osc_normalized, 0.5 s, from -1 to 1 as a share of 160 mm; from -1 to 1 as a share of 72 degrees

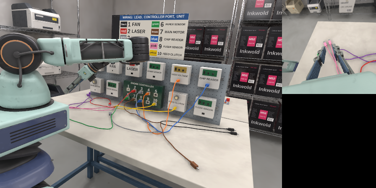R 419 289 115, -32 64 -70, 90 44 0, 29. Base. Camera -257 -544 369, 85 46 -24, 49 -87 7

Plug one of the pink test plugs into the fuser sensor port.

[-0.163, 0.376, -0.273, -0.002, -0.002, 0.047, 0.58, 0.000, 0.000, 0.000]
